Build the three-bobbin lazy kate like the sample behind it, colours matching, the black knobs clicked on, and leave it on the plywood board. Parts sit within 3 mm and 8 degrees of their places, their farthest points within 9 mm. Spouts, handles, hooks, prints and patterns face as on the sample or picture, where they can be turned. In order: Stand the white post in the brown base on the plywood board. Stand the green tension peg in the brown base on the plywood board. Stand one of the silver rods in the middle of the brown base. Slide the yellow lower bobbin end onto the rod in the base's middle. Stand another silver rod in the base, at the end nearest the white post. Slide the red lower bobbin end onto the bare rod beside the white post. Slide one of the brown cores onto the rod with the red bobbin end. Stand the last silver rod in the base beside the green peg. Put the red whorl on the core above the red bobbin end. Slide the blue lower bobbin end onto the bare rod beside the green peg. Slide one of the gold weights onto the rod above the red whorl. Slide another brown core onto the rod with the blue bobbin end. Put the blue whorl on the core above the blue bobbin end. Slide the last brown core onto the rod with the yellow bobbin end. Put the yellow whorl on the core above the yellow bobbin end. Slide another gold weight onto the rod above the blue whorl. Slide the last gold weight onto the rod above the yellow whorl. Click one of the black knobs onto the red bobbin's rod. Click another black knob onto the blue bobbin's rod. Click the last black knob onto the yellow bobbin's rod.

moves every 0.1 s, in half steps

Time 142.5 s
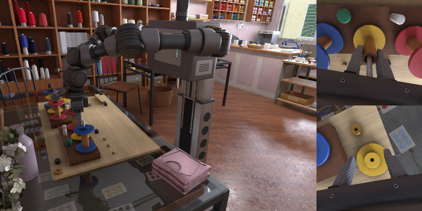C521 R343620599456588484466500594056e407523649 L416610472500600500468500595026e474517465

hold
hold
R500516500 L500508498
R502532502502502498500 L500502498
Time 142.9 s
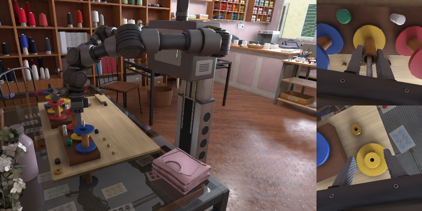C521 R343621599456588484466500594056e407523649 L416610472500600500468500595026e474517465

R504542503
R502538500
R502524500
R500508500
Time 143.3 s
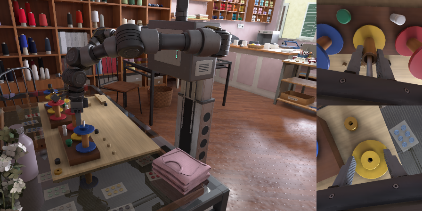C521 R344628599457589485467500594056e405526646 L416610472500600500468500595026e474517465

hold
R500500500500500502460 L502500498500500500515
R500500500500500500460
R500498500500500500460
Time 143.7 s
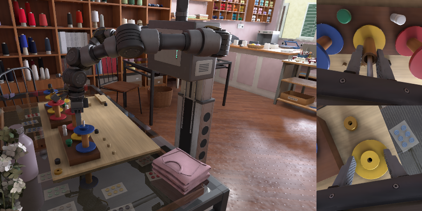C521 R344628599456589485467500594055e406526646 L416610472500600500468500595032e474517464

L500500500
R500500500500500500460
hold
R502498500 L500498500
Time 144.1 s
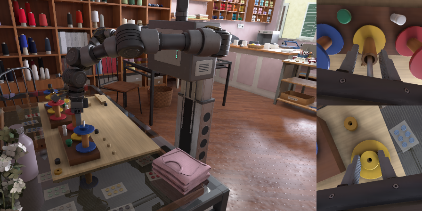C521 R344628599456589485467500594034e406526646 L416610472500600500468500595041e474517464

R502484498 L500482500
R503468496 L500462500
R515452484 L502434500
R531444466500498500500 L502414498
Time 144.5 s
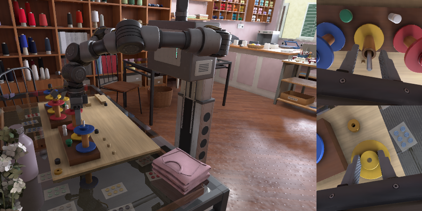C521 R345623598456589485467500594034e407524648 L416604472500600500468500595041e475512463

R549440443500494500500 L502416498
R561440428500490500500 L501434494
R567444417500488500500 L499460478
R568448413500486500500 L497482453
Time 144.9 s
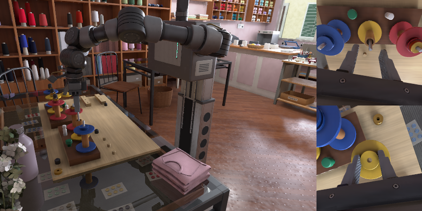C521 R356611585457588482461500592034e406520648 L416590470500600500468500595041e476503462

R566454411500486498500e476476458 L493504424497498506500
R564456406500486498500e470474445 L490522403494494513507
R562458406500486500500e467476436 L488538393493492517500
R563460402500486500500e467472424 L487550397493492519500
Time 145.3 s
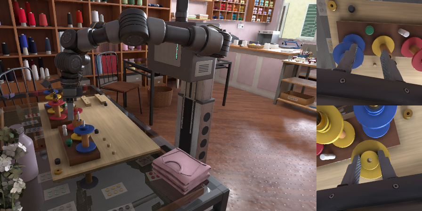C521 R369602567459588478453500588034e401516639 L414593453493600497465500594048e479505454

R561464400500486500500 L488564403493492519500
R557468399500488500500 L489572407491492521500
R555470399500488498500 L491576412491492519500
R554470395500486498500 L493576414491492519500
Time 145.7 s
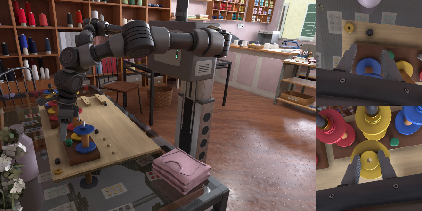C521 R380596547461588474445500584034e395510620 L412607434481598491460500592048e484515444

R554472393500486500500e485470383 L494576418491494519500
R552474394500486500500e493468382 L495572426491494519500
R550474392500486500500e501468383 L496560447494496513500
R548474392500486500500 L497544467
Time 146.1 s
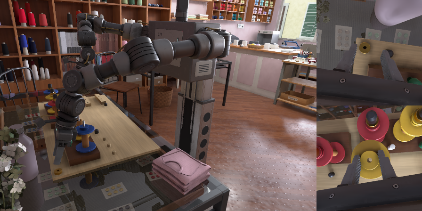C521 R390590525464589471437500578034e393504597 L411621420471594485457500590048e487527439

R546474394500488500500 L498524488499498504500
R544474393498488500500
R544474393498486500500 L500500500
R547476390498486500500
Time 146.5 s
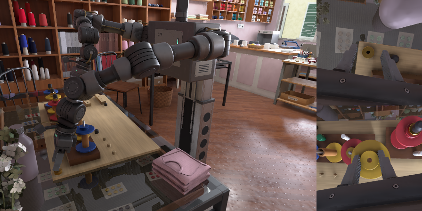C521 R399585504467589468431500572034e397501576 L411624418469594485456500590048e487530439

R545480389500486500500e535486400
R545488389500488500500
R544498395500488500500
R545510404498490500500
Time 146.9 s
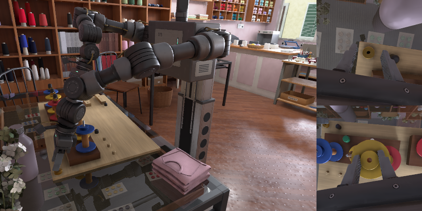C521 R408583482470589465424500566034e404500557 L411624418469594485456500590048e487530440

R535516426
R525518451 L500500502
R513512478
hold
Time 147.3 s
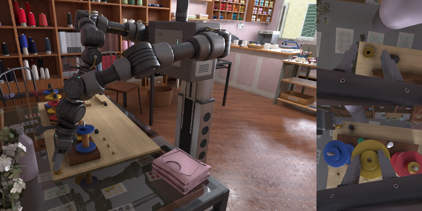C521 R414586471471589464423500564034e409503547 L411624418469594485456500590048e487530440

hold
hold
R500500500
hold
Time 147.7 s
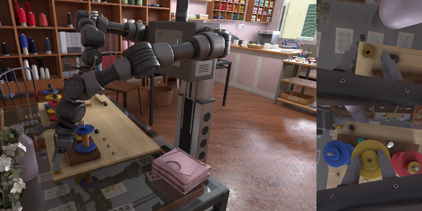C521 R414586471471588464423500564034e409503547 L411624418469594485456500590048e487530440

hold
R504506501
R508512499502498502500
R506516499
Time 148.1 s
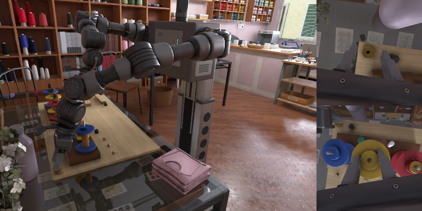C521 R415588471470589464422500563034e409504546 L411624418469594485456500590048e487530440

R502516498
R500524500
R500534502
R500544502
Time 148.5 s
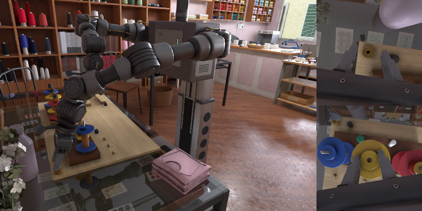C521 R415593471470589464422499563034e409507545 L411624418469594485456500590048e487530440

R500546500
R502540500
R500528500
R500522502e500512498
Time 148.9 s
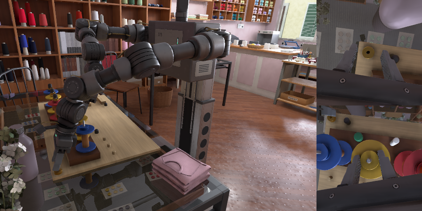C521 R415600470470588464422499563034e409513544 L411624418469594485456500590048e487530440

R500522502e502506498
Re500510498
hold
hold
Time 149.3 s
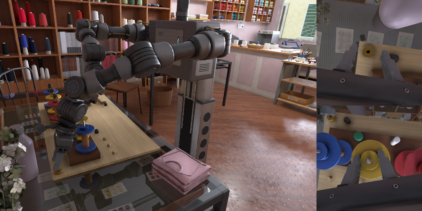C521 R415601471470588464422500563034e409514544 L411624418469594485456500590048e487530440

hold
hold
R496508499 L498516500
R496502499 L498532500500500498500
L500542502
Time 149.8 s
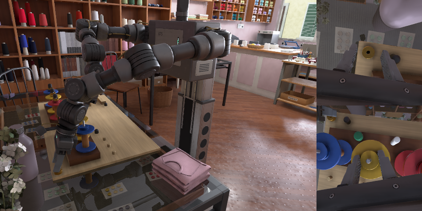C521 R415601471470588464422500563034e409514544 L411627418469594485456500590048e487533441

L500536500
L500522500
hold
L500502500
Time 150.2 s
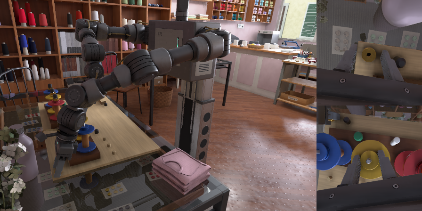C521 R415601470470588464422500563034e409513544 L411631418470594485456500590048e486537444

R498502502500500500516 L500502500500500500460
L500502500500500500460
L500500500500500500460
R500500500 L500500500500500500462
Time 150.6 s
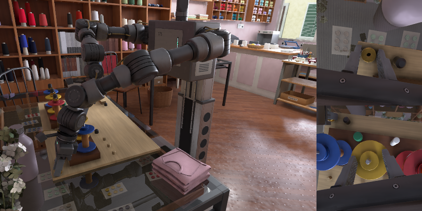C521 R415601471470589464422500563050e409514544 L411632418470594485456500590027e486537444

hold
hold
R502498502 L500496500
R505486507 L500480500
